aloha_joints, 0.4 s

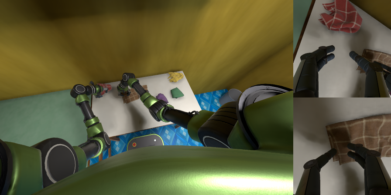R joints -27 29 62 39 -79 105, 567 102 42, 0 0 -100, 15 -99 0, 26, tips 0 -22 146, 12 21 147, -12 21 146. L joints 18 8 102 47 -90 97, 573 276 116, 29 -4 -96, 35 -93 14, 36, tips 0 27 146, 12 -26 146, -12 -26 147. Torso joints 647. Base. Head -11 63. Camera 96 -10 853, 44 -9 -89, -19 -98 0
[0.310, 0.131, 1.782, 0.819, -1.568, 1.687, 0.29, 0.000, 0.027, 0.146, 0.012, -0.026, 0.146, -0.012, -0.026, 0.147, -0.469, 0.501, 1.087, 0.676, -1.382, 1.827, 0.21, 0.000, -0.022, 0.146, 0.012, 0.021, 0.147, -0.012, 0.021, 0.146, 0.647, 0.000, 0.000, 0.000, -0.192, 1.098]

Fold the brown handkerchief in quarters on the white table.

[0.310, 0.131, 1.782, 0.820, -1.568, 1.687, 0.29, 0.000, 0.027, 0.146, 0.012, -0.027, 0.147, -0.012, -0.027, 0.146, -0.481, 0.510, 1.060, 0.676, -1.367, 1.819, 0.21, 0.000, -0.022, 0.146, 0.012, 0.021, 0.147, -0.012, 0.021, 0.147, 0.647, 0.000, 0.000, 0.000, -0.193, 1.098]
